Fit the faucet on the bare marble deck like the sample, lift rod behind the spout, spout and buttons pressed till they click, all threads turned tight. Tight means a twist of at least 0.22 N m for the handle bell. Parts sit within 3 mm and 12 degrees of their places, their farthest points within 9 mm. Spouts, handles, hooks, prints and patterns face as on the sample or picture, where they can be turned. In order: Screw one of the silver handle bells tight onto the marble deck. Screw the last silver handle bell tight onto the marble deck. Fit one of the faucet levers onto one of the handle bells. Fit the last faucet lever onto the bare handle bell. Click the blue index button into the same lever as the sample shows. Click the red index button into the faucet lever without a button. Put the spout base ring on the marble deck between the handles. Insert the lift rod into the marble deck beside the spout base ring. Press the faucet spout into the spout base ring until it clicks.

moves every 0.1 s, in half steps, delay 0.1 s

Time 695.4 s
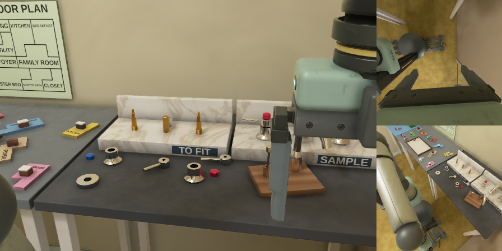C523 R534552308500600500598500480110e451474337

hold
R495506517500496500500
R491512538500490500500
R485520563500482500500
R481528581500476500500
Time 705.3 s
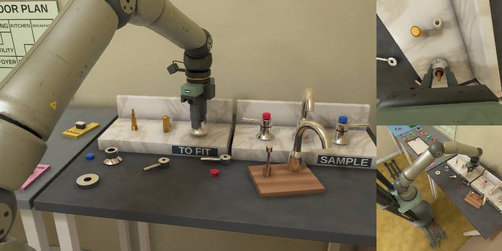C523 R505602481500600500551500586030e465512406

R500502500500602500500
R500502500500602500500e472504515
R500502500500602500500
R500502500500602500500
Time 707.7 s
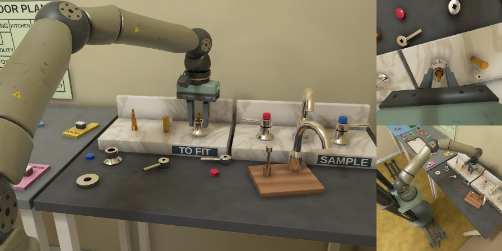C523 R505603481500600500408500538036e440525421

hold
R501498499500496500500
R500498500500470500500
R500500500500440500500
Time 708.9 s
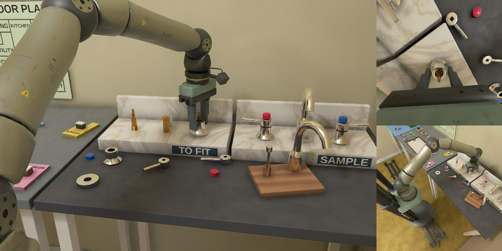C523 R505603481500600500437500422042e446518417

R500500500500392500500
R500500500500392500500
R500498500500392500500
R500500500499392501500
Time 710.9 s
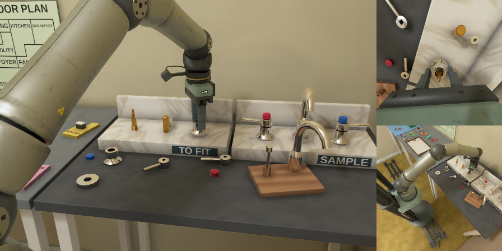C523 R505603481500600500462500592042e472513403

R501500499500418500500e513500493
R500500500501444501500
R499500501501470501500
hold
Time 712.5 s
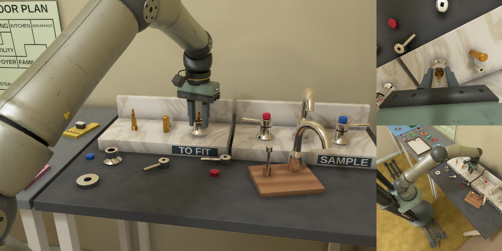C523 R505603481500600500418500557031e475513401

R500500500500600500500
R500500500500606500500
R500500500500608500500
R500500500500608500500
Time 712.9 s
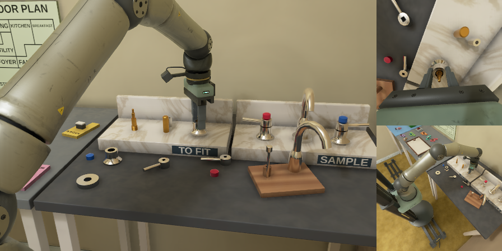C523 R505603481500600500465500594031e470512404

R500500500500608500500
R500500500500608500500
R500500500500608500500
R500500500500608500500e472504515
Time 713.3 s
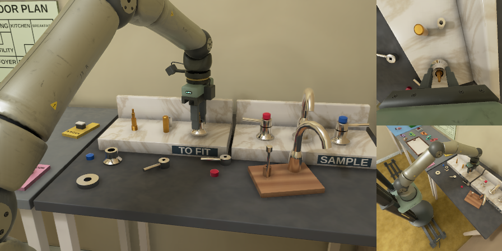C523 R505603481500600500554500584031e465512406

R500500500500608500500
R500500500500608500500
R500500500500608500500
R500500500500610500500
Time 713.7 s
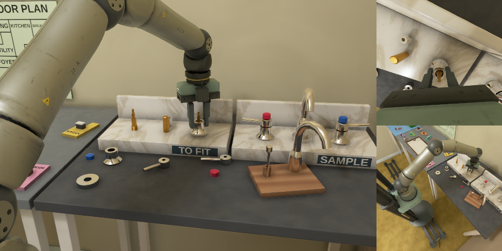C523 R505603481500600500598500518031e460513409

R500500500500608500500
R500500500500608500500
R500500500500608500500
R500500500500608500500e472510515
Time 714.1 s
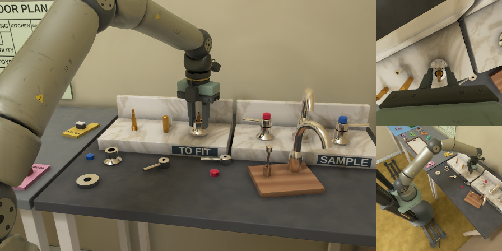C523 R505603481500600500580500440031e455514412

R500500500500608500500
R500500500500608500500
R500500500500608500500
R500500500500608500500
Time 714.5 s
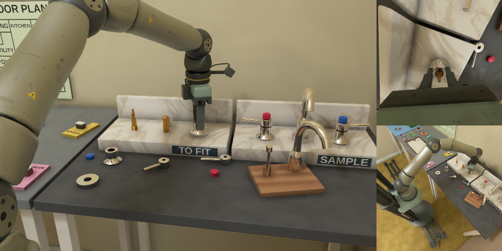C523 R505603481500600500511500401031e450517415

R500500500500608500500
R500500500500608500500
R500500500500610500500
R500500500500608500500e476520516
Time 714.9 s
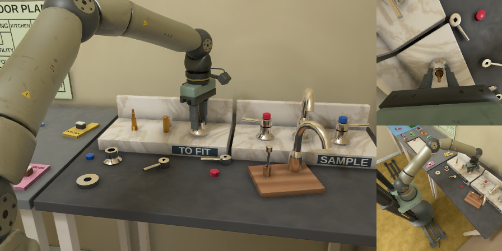C523 R505603481500600500435500424031e446519417

R500500500499608499500
R500500500499608499500
R500500500500604500500
R500500500500584500500
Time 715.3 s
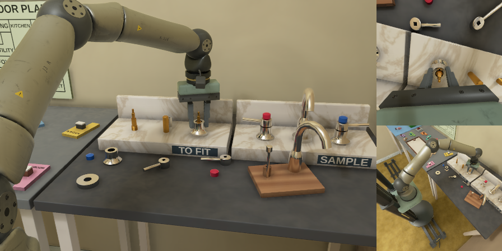C523 R505603481500600500401500486031e442523420

R500500500499558499511
R500500500500530500500
hold
hold
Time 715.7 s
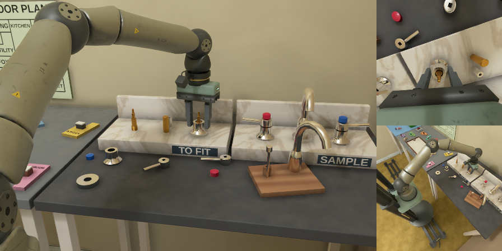C523 R505603481500600500409500542042e440525421

R501500499499494499500
R500500500499470499500
R500500500500442500500
R500500500500416500500
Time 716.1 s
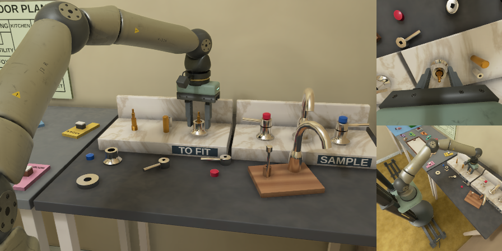C523 R505603481500600500406500533042e440525421

R500500500500398500500e513488493
R500500500500392500500
R500500500500392500500
R500500500500392500500
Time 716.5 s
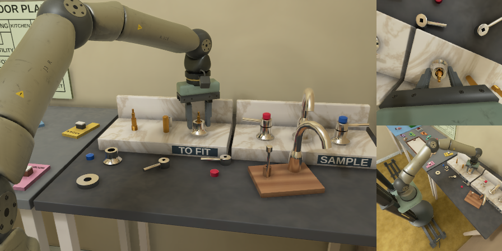C523 R505603481500600500407500463042e443522419

R500500500500392500500
R500500500500392500500
R500498500500392500500
R500500500499392501500
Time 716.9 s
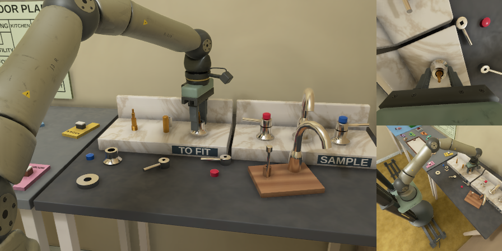C523 R505603481500600500464501407042e447518416

R500500500500392500500e517492491
R500500500500392500500
R497500500500392500500
R501500499500392500500
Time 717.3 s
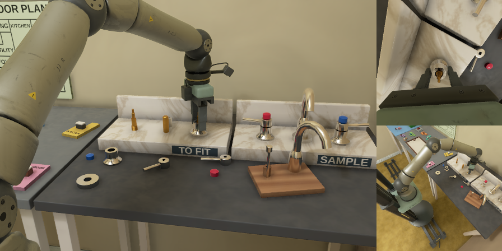C523 R505603481500600500544500410042e452516414

R500500500500392500500
R500500500500392500500
R500500500500392500500
R500498500500392500500
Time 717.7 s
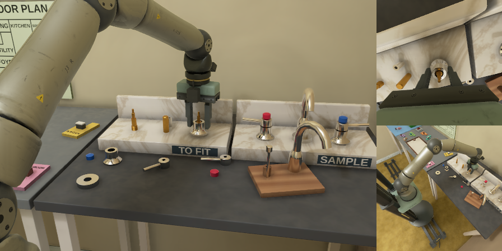C523 R505603481500600500592500461042e457514411

R500500500500392500500
R500500500500392500500
R500500500500392500500
R500500500500394500500e517498491
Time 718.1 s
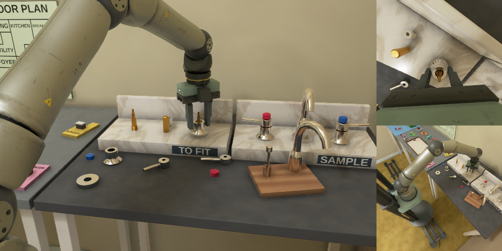C523 R505603481500600500591500541042e463512408

R500500500500392500500
R499500501500392500500
R501500499500392500500
R500500500500392500500
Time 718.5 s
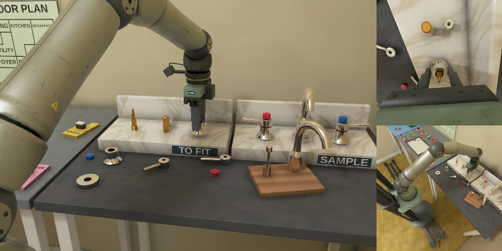C523 R505603481500600500522500597042e467512406

R500500500500392500500
R500502500500392500500
R500502500500396500500
R500500500500418500500
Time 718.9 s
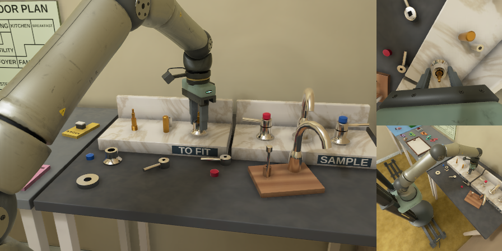C523 R505603481500600500444500583042e473513403

R500498500501444501500
R500500500501470501500
R500500500500490500500
R500500500
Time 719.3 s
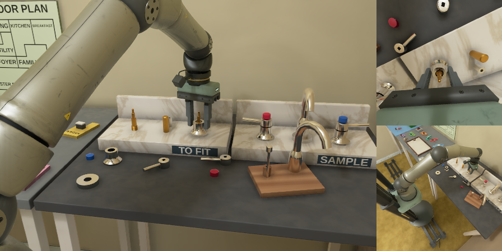C523 R505603481500600500413500549042e476513401

R500500500500502500460
R500500500500502500460
R500500500500500500467
hold
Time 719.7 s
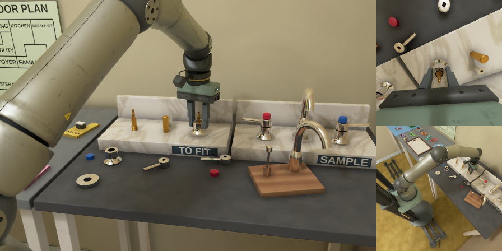C523 R505603481500600500413500549032e476513401

hold
hold
R500500500500530500500
R500500500500562500500
R500500500500586500500
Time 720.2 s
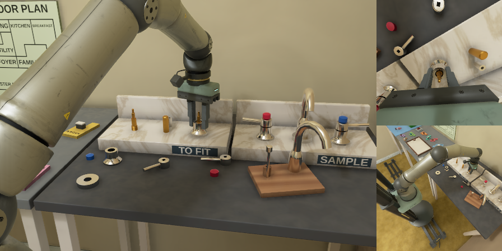C523 R505603481500600500422500562032e475513401

R500500500500600500500
R500500500500606500500e471496516
R500500500500608500500
R500500500500608500500
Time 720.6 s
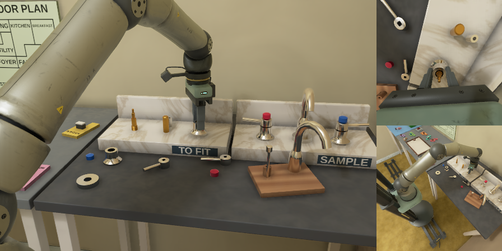C523 R505603481500600500475500597032e470512404

R500500500500608500500
R500500500500608500500
R500500500500608500500
R500500500500608500500
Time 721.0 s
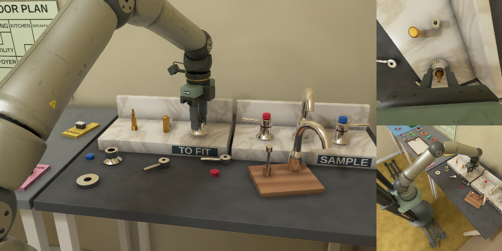C523 R505603481500600500554500584032e465512407

R500500500500608500500
R500500500500608500500
R500500500500610500500
R500500500500608500500e472508515
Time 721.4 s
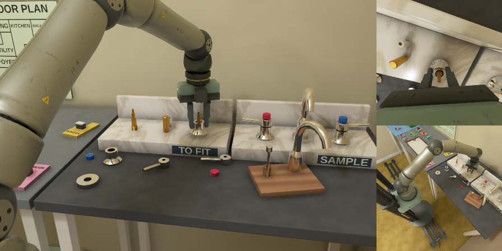C523 R505603481500600500600500508032e460513409

R500500500500608500500
R500500500500608500500
R500500500500608500500
R500500500500608500500
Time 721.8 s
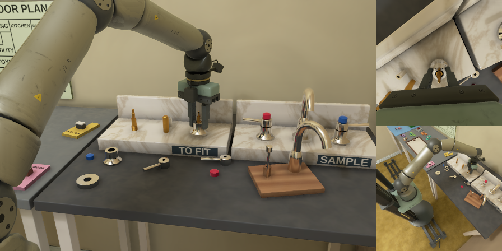C523 R505603481500600500574500432032e455515412

R500500500500608500500
R500500500500608500500
R500500500500608500500
R500500500500608500500e474516516
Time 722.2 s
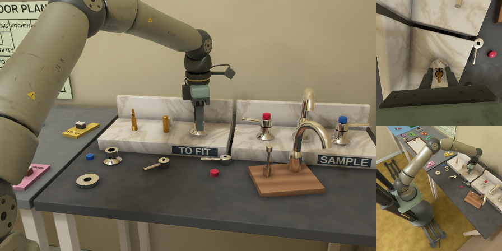C523 R505603481500600500501500400032e450517415

R500500500500610500500
R500500500500608500500
R500500500500608500500
R500500500500608500500
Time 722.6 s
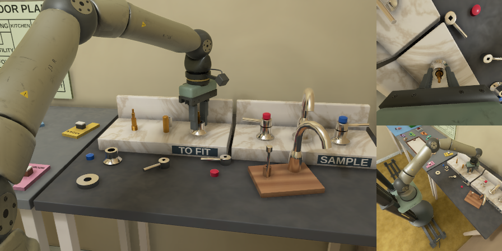C523 R505603481500600500427500432032e445520418

R500500500500608500500
R500500500500608500500
R500500500500604500500
R500500500500584500500
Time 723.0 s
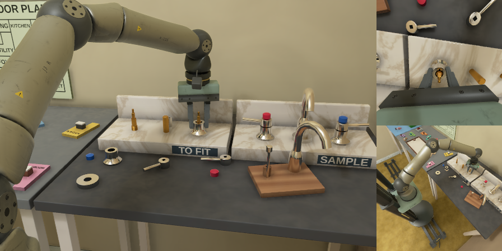C523 R505603481500600500400500506032e442523420

R500500500500558500510e489514509
R500500500500530500500
hold
hold
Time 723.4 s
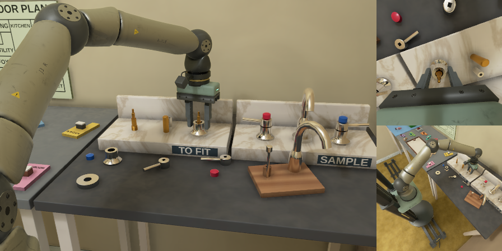C523 R505603481500600500409500542042e439526422

R500500500500494500500
R500500500500470500500
R500500500500442500500
R501500499500416500500
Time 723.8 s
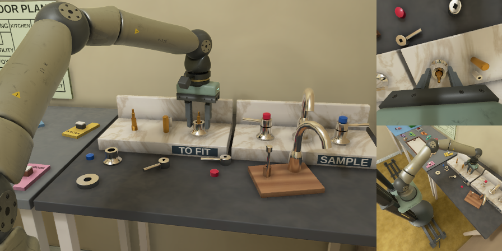C523 R505603481500600500404500527042e440525422

R500500500500398500500
R500500500500392500500
R500500500500392500500
R500500500500392500500e514488491
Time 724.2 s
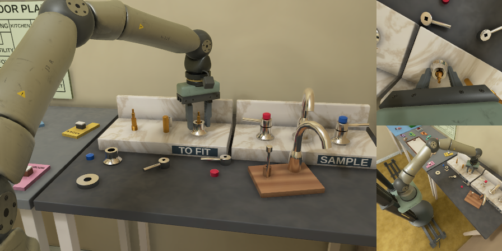C523 R505604481500600500411500454042e443522419

R500500500500392500500
R500500500500392500500
R500498500500392500500
R500500500500392500500
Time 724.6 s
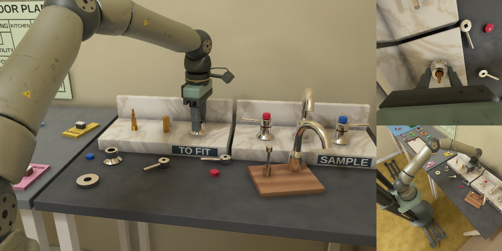C523 R505603481500600500473500404042e447518417

R500500500500392500500
R500500500500392500500
R500500500500392500500
R500500500500392500500e518494490
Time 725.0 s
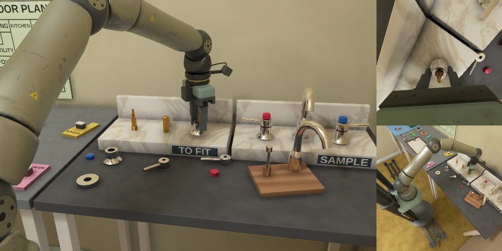C523 R505604481500600500553500415042e452515414

R500498500500392500500
R499500501500392500500
R501500499500392500500
R500500500500392500500
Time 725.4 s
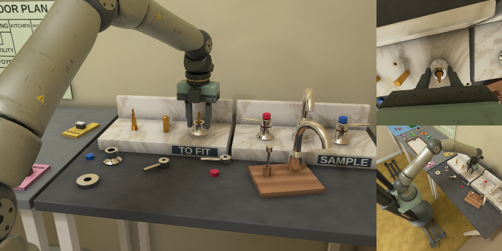C523 R505603481500600500598500480042e457514411

R500500500500392500500
R500500500500392500500
R500500500500392500500
R500500500500392500500
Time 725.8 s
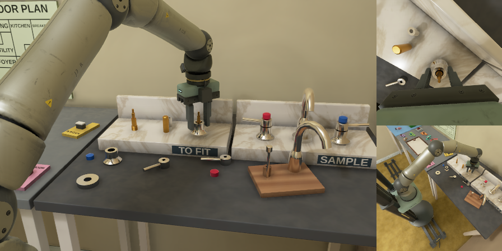C523 R505603481500600500581500558042e462513408

R500500500500392500500
R500500500500392500500e517498491
R500500500500392500500
R500502500500392500500
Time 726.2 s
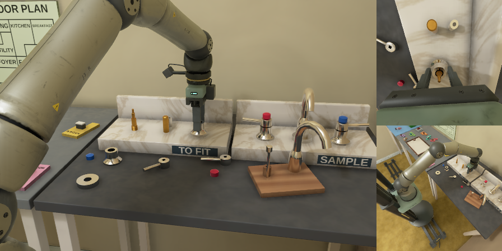C523 R505603481500600500513500599042e467512406

R500502500500392500500
R500500500500392500500
R500500500500396500500
R500500500501418501500
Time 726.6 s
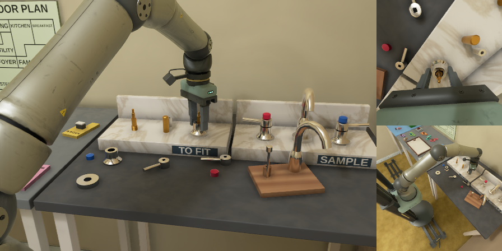C523 R505604481500600499436500577042e472513403

R500500500501444501500
R500498500500470500500
hold
hold
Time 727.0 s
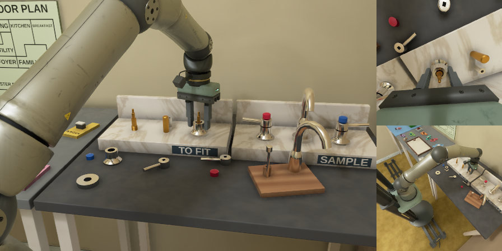C523 R505603481500600500413500549042e476513401

R500500500500502500460
R500500500500500500460
R500500500500500500490
R500500500500500500490
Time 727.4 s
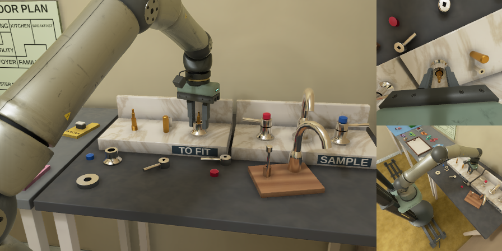C523 R505603481500600500413500549032e476513402

R500500500500500500490
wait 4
R500500500500530500504
R500500500500562500500
R500500500500586500500
R500500500500600500500
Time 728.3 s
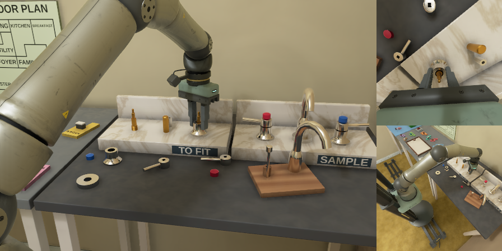C523 R505603481500600500426500567032e474513402

R500500500500606500500
R500500500500606500500
R500500500500606500500e469498515
R500500500500608500500
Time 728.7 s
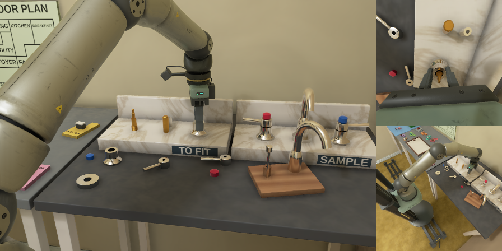C523 R505603481500600500505500600032e470512404

R500500500500608500500
R500500500500608500500
R500500500500606500500
R500500500500606500500
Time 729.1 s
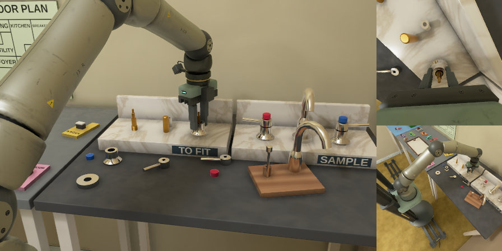C523 R505604481500600500576500565032e464512407

R500500500500608500500
R500500500500608500500
R500500500500608500500
R500500500500608500500
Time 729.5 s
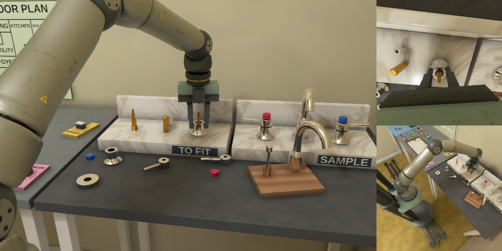C523 R505604481500600500599500489032e459513410

R500500500500608500500
R500500500500602500500e474512516
R500500500500582500500
R500500500500558500500
